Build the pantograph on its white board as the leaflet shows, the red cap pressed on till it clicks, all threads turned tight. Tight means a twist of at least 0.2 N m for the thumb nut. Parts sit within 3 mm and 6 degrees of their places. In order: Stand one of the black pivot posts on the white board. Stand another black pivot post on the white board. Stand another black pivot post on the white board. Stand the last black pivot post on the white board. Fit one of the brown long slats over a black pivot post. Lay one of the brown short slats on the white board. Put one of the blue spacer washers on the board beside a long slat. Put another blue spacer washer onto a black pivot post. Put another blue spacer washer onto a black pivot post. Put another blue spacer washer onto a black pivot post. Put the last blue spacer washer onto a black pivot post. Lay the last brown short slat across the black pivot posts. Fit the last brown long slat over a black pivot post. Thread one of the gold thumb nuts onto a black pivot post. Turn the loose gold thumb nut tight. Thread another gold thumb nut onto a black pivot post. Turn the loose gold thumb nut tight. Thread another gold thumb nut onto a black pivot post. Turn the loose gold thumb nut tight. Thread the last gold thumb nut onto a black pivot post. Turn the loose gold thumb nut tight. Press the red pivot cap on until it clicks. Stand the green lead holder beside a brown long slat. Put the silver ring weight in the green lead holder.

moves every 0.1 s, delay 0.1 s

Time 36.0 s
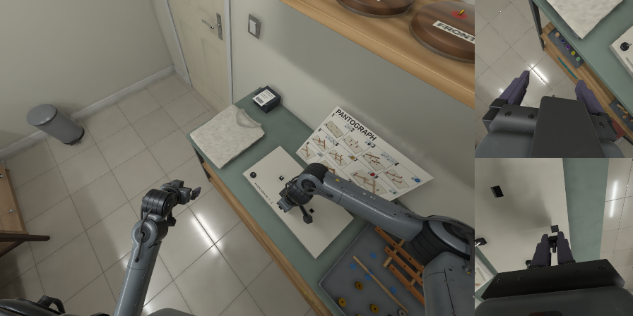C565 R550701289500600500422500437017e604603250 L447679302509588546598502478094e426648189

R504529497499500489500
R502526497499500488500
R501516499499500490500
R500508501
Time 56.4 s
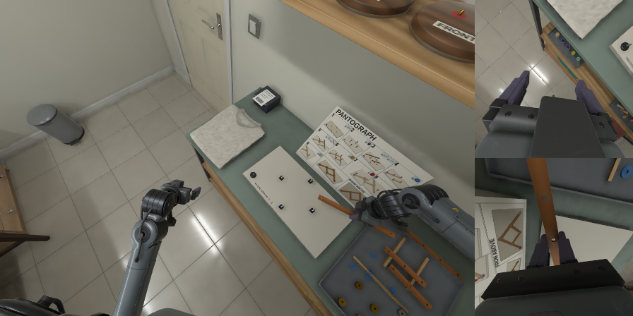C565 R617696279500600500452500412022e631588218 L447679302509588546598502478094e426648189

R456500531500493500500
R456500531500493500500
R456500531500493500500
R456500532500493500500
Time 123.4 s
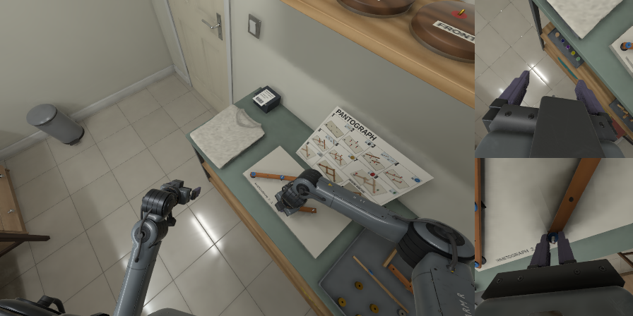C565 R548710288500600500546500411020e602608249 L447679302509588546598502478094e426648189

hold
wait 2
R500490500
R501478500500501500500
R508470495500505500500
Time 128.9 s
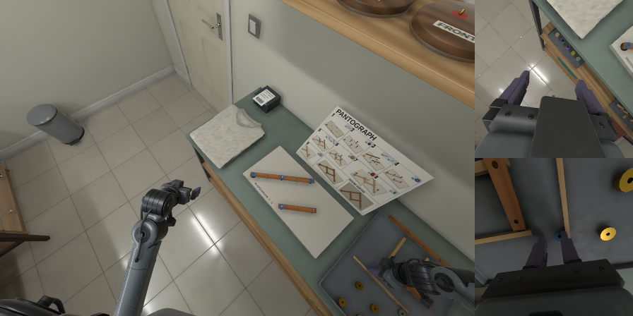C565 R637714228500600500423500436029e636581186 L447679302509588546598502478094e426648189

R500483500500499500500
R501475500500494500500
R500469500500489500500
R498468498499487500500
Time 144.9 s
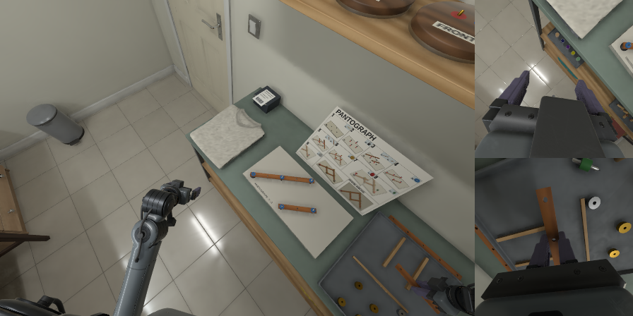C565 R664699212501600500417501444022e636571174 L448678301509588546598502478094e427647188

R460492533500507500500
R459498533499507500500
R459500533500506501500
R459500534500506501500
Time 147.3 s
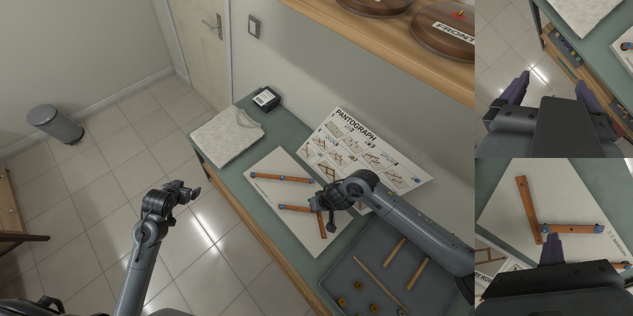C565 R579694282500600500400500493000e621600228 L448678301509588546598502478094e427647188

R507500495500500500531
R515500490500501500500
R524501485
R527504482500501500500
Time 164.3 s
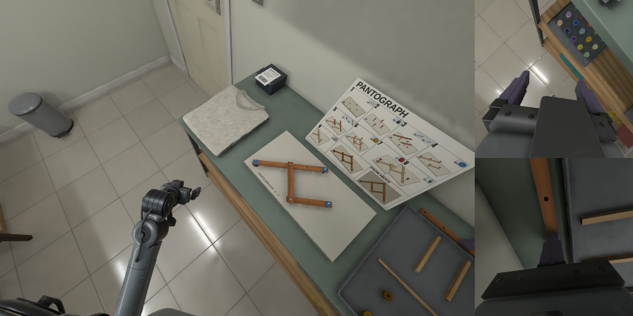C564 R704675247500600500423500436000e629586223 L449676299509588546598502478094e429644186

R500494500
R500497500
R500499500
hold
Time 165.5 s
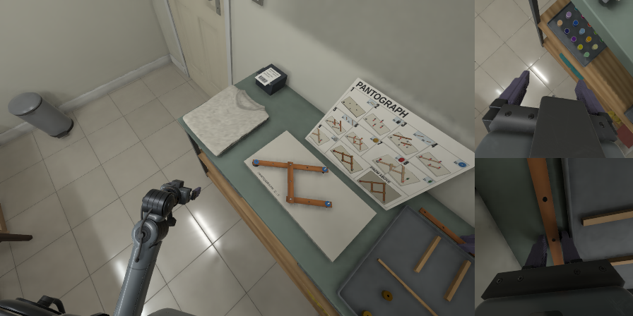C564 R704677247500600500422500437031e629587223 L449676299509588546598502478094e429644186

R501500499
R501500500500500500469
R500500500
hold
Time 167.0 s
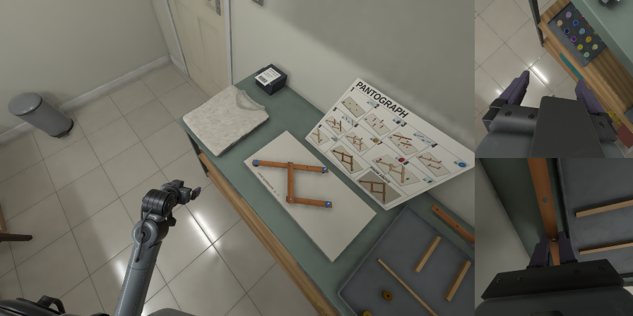C564 R704664247501600501419501441022e631578223 L449676299509588546598502478094e429644186

R484489491499502501500
R486487492500502500500
R488488493500503500500
R483492492500503501500
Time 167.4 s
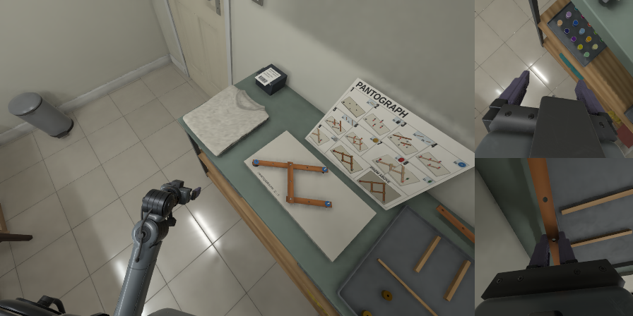C564 R698658244501600500417501445022e637569206 L449676299509588546598502478094e429644186

R472495488500504501500
R464497483500506500500
R457499483500507500500
R450501487501507501500
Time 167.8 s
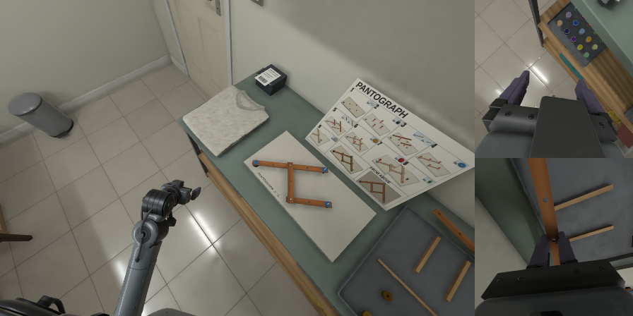C564 R687655238501600499413501451022e639567187 L449676299509588546598502478094e429644186

R446501492501508501500
R445501495500508501500
R445501500499508502500
R445501506500508502500
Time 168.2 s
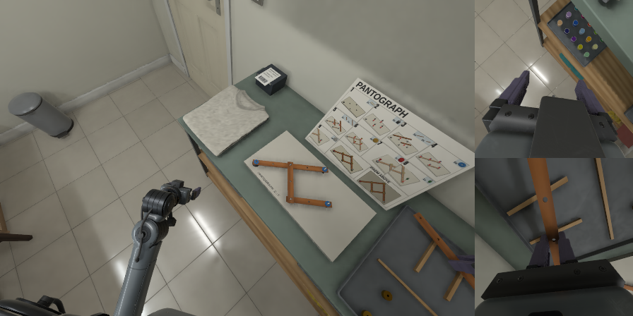C564 R664655234502600500408502461022e637566169 L449676299509588546598502478094e429644186

R446501511500508501500
R447501515500508501500
R448501520500508501500
R450501524500507501500
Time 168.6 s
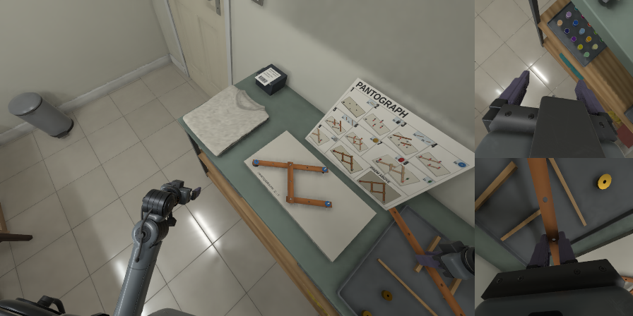C564 R641655238501600500404501473022e637566169 L449676299509588546598502478094e429644186

R452501527499507501500
R454501529499508501500
R456500532500508500500e503500546 Le501501500
R458500534500508500500e500497550
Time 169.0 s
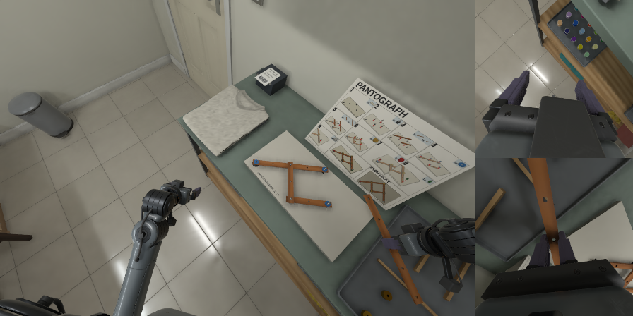C564 R619655250501600499401500485022e639567183 L449676299509588546598502478094e429644186

R460499536500508500500
R460500537500508501500e493496554
R462501537501508501500e488489553 Le501500501
R466501536501508500500e484487551
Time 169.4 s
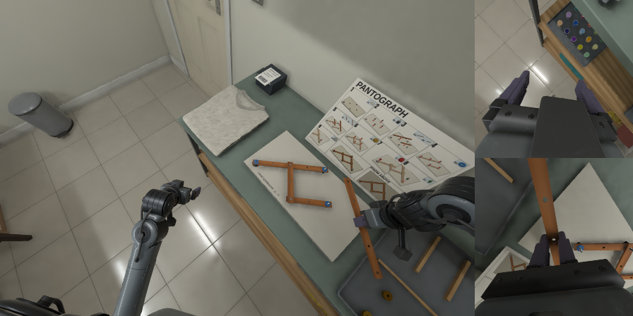C564 R601655265501600499400501497022e637566207 L449676299509588546598502478094e428644186

R473501530500507500500e485486542
R479502523500506501500e485492532
R487503516500505500500e491497520 Le503499498
R494504508500503500500
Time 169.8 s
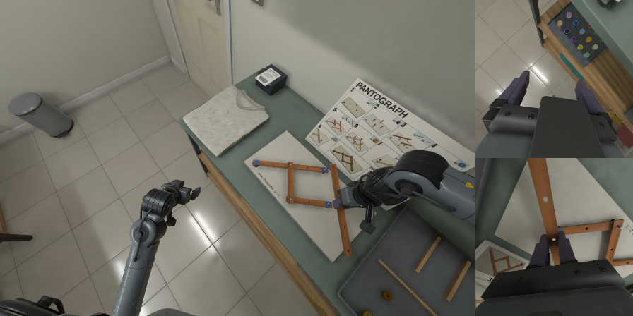C564 R589656279500600500400500508022e631561226 L449676299509588546598502478094e428645186

R497502504
R499502501500501500500
hold
hold
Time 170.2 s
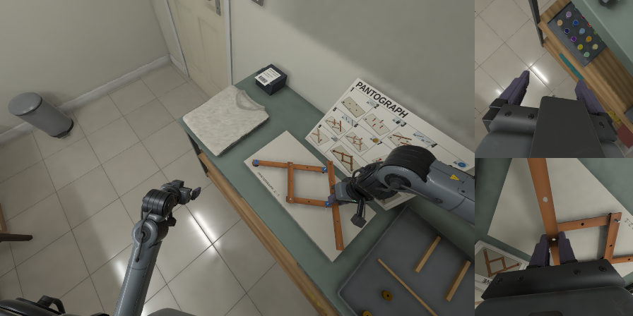C564 R587657281500600500401500511022e629561229 L449676299509588546598502478094e429644186

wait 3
R500498500
hold
R500498500
hold
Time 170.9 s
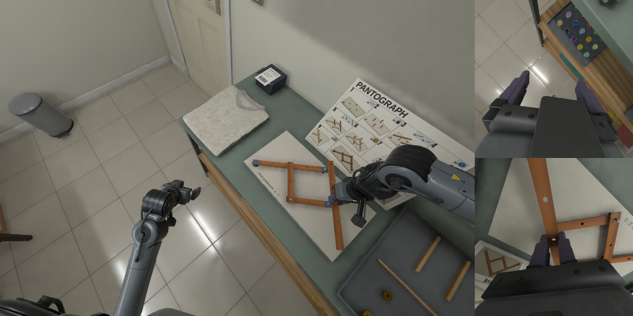C564 R587657281500600500401500511022e629561229 L449676299509588546598502478094e429644186

hold
hold
R500505500
R500510500
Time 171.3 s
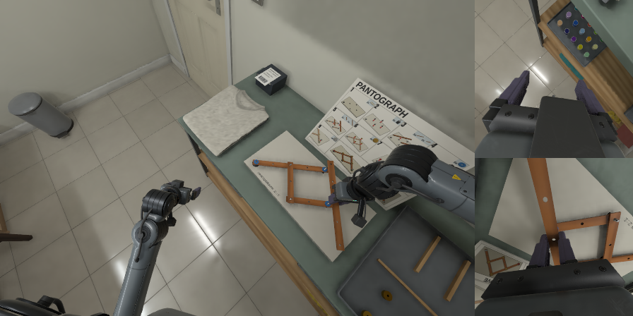C564 R587657281500600500401500511022e629561229 L449676299509588546598502478094e429644186

R500514500501499501500
R500515500
R501513499500500500500
R500509500
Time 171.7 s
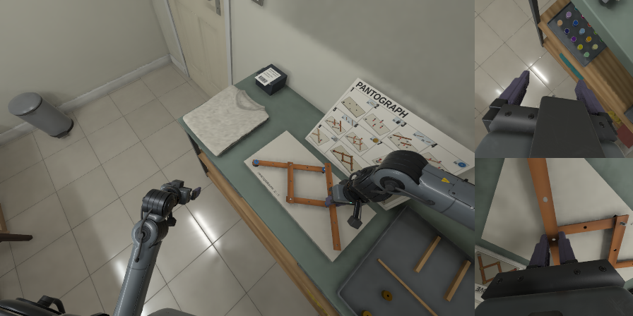C564 R587663281500600500401500511022e629564229 L449676299509588546598502478094e429644186

R500506501
R500506500
R500507500
R500508500
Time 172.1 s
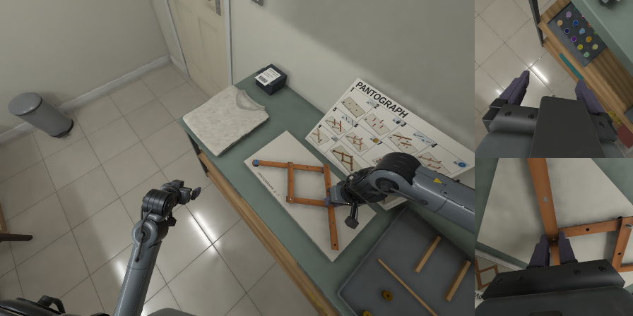C564 R587666281500600500401500511022e629565230 L449676299509588546598502478094e429644186

R500507500
R500506500
hold
R500501500
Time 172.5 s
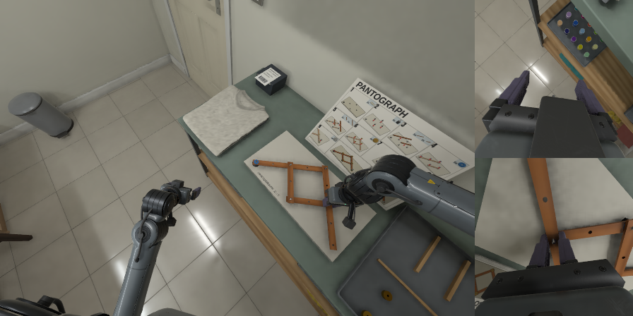C564 R587669281500600500401500511022e628567231 L449676299509588546598502478094e429644186

hold
hold
R500500500500500500510
R500500500500500500509
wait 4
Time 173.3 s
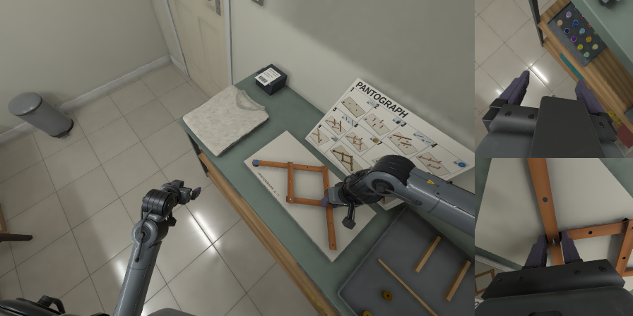C564 R587669281500600500401500511031e628567231 L449676299509588546598502478094e429644186

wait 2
R500498500e500495500 L500498500
R500493500e499491501 L500494500e499494500
R500487500e500486501 L500487500e499488500
R500482500e500482500 L500481500e500482500
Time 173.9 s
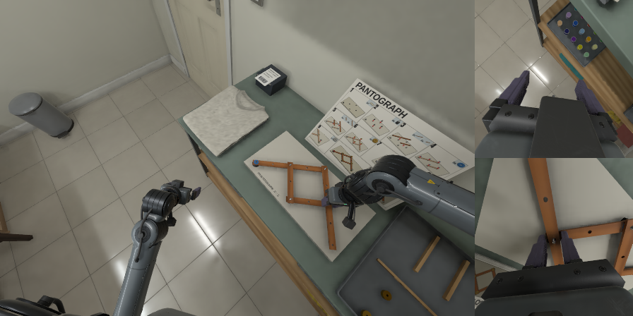C564 R587668281500600500401500511031e628566231 L449675299509588546598502478094e429644186

R500476500e500478499 L500476500e502479500
R500474500e501477499 L500474500e502479501
R500477500e500478500 L501477500e501480501
R500480500e500480500 L500480500e500480500
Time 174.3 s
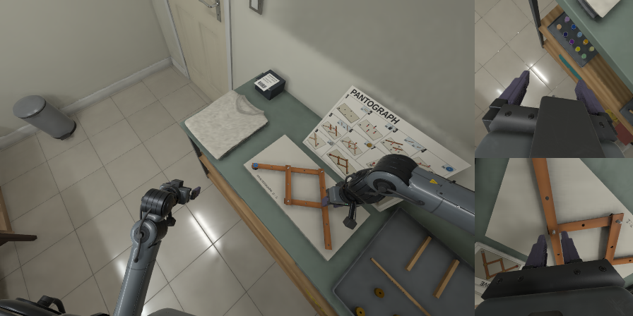C565 R588669284500600500401500510031e630567234 L450675301508588546598502479094e431645188

R500480500e500480500 L500481500e500480500
R501480500e500480500 L500480500e500480500
R500480500e500480500 L500480500e499480500
R500481500e500481500 L500481500e499480500
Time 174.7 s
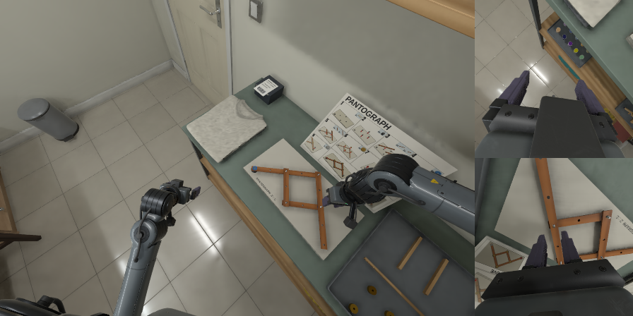C565 R585669283500600500401500511031e626567232 L447676301509588546597502478094e426646188

R500481500e500480500 L500481500e500480500
R500480500e500480500 L500480500e500480500
R500480500e500480500 L500480500e500480500
R500482500e500481501 L500482500e500480499
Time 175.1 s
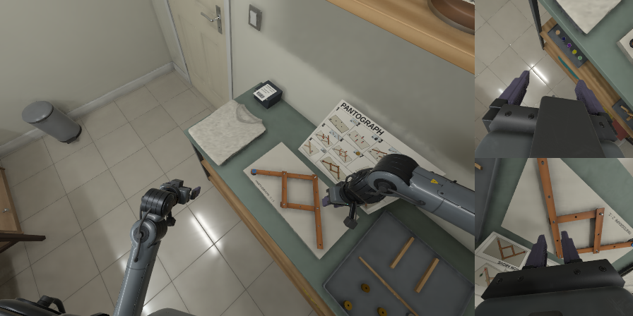C565 R591668284500600500401500510031e633566233 L454675301508588546598502479094e434645188

R500486500e499483502 L500486500e499480498
R500493500e499489502 L500493500e498486499
Le498495500
hold
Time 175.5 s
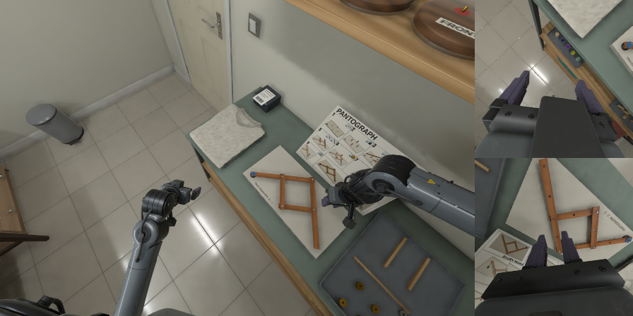C565 R584672285500600500401500511031e626569234 L447679302509588546598502478094e426647189

hold
hold
R500499499 L500499500
R504500491500496500500
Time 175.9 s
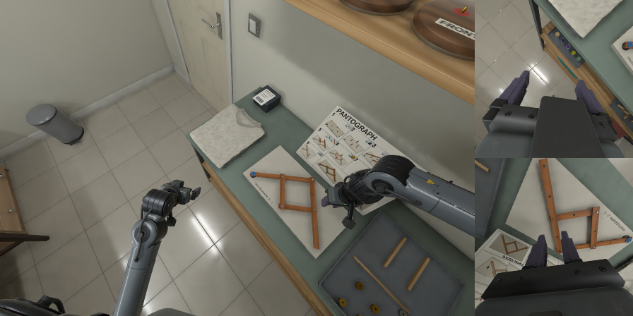C565 R584673284500600500401500511031e626570234 L447680302509588546598502478094e426648189

R509500481500491500500
R514500470500488500500
R517499463500487500500
R520499457500486500500
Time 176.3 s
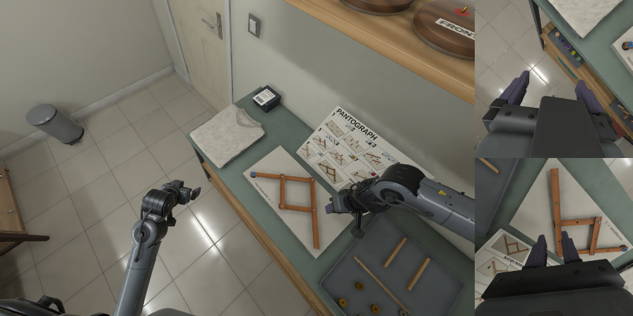C565 R588673277500600500400500499031e630570227 L447680302509588546598502478094e426648189

R521500454500486500505
R522501453500486500500
R522500453500486500500
R522500453500486500500
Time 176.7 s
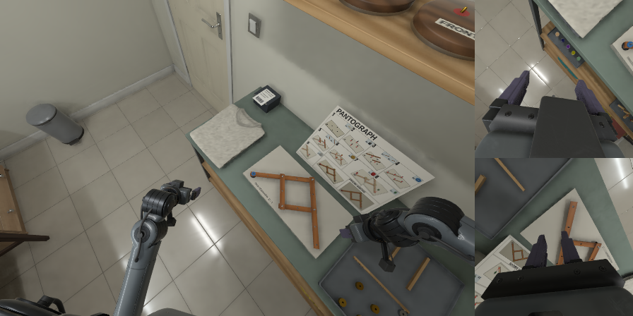C565 R597673257500600500403500478031e636571204 L447680302509588546598502478094e427648189

R521500453500486500500
R521500453499486500500
R521501453499486500500
R522503453500486499500
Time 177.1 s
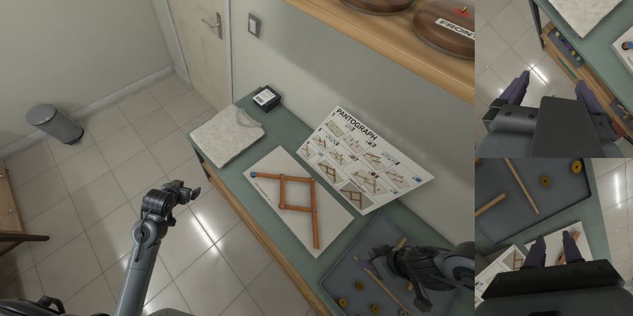C565 R607673236499600500410500457036e635572176 L447680302509588546598502478094e427648189

R521507454500486499500
R518519463500486500500
R513532473500486500500e491501484
R507540485500486500500e503500506
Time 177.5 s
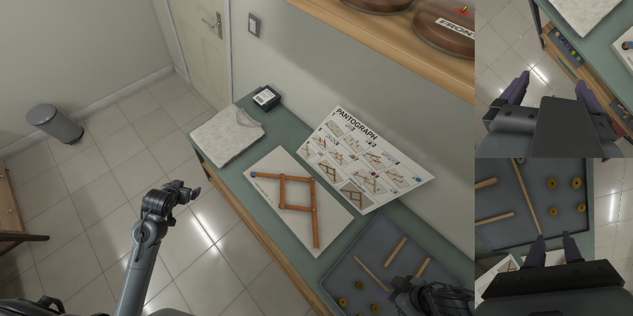C565 R616677217500600500421500439036e627572154 L447680302509588546598502478094e427648189

R503541495500486500500e513496527
R501535500500487499500e515496533
R500527501501489499500e510500528
R499518500501492500500e506501518
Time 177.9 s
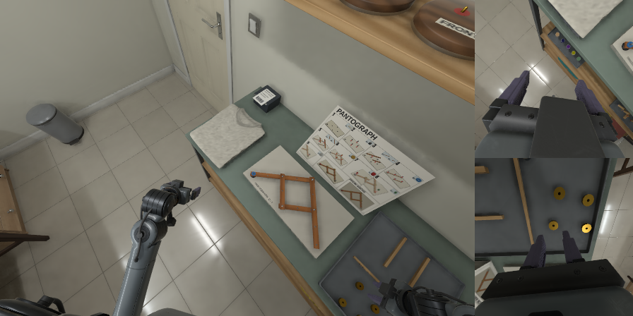C565 R618694213500600500435500424036e631571162 L447679302509588546598502478094e426648189

R499510500500496500500
R500504500
hold
hold
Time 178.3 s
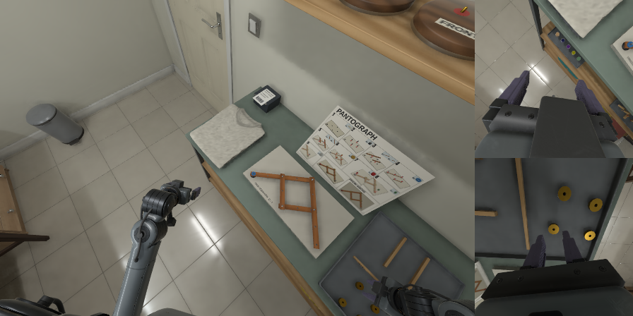C565 R618700213500600500441500419036e633572168 L447680302509588546598502478094e426648189

hold
hold
R500513501500499500500
R500526501
R500527501
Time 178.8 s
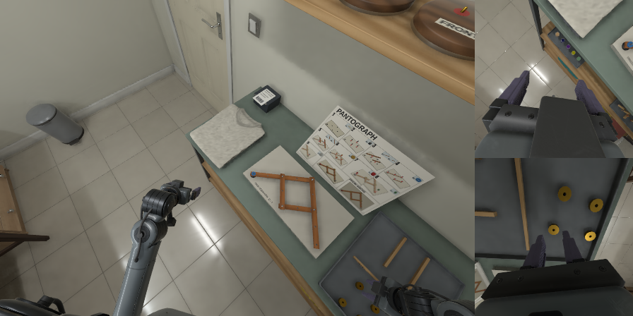C565 R618702213500600500442500419036e634572170 L447680302509588546598502478094e426648189

R500522500
R500516499
R500510499
R500505500
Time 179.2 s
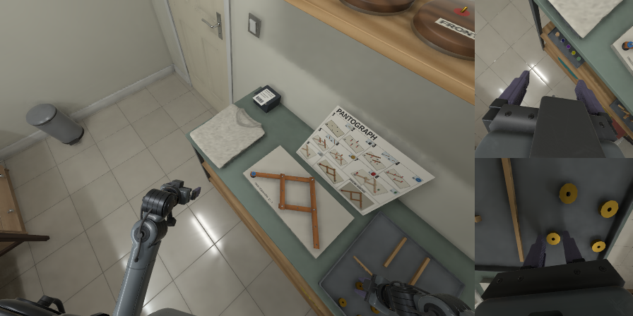C565 R617712213500600500442500419036e635577180 L447680302509588546598502478094e426648189

R500502500500500501500
hold
hold
hold
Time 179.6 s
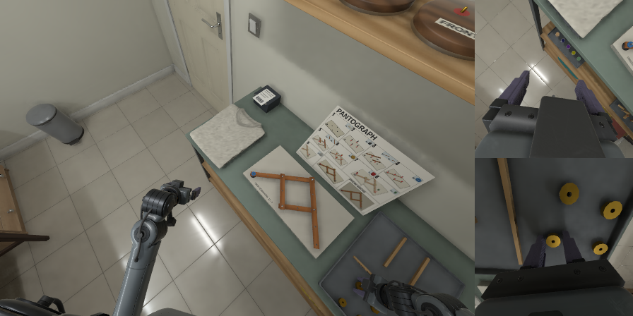C565 R617714213499600500442499419036e636578181 L447680302509588546598502478094e426648189

R500500501500500500465
hold
hold
hold
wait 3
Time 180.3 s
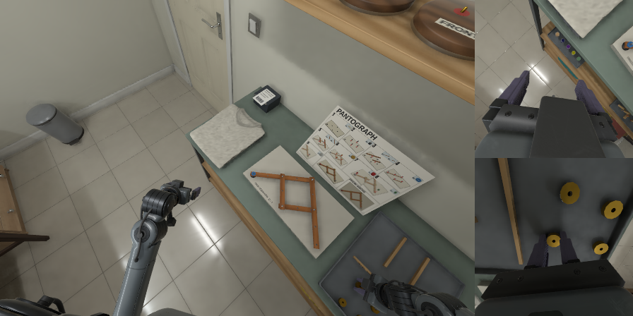C565 R617714213499600500442499419026e636578181 L447680302509588546598502478094e426648189

hold
R500490499
R500479500500499500500
R500469501500492500500
R497463505500485500500
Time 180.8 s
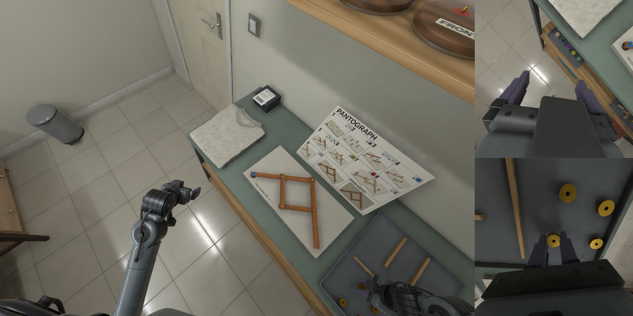C565 R617707213500600500444500417026e635575177 L447680302509588546598502478094e426648189

R490467517500483500500
R482476531500482500500
R477486541500481500500
R475494544500482500500
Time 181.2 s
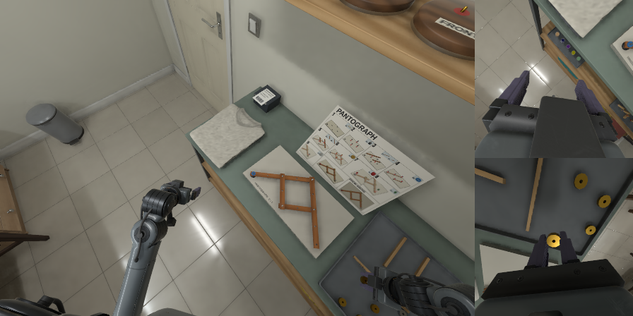C565 R612694223500600500468500405026e634572172 L447680302509588546598502478094e426648189

R474498543500482500500
R474500543500482500500
R475500544500482500500
R475500544500482500500
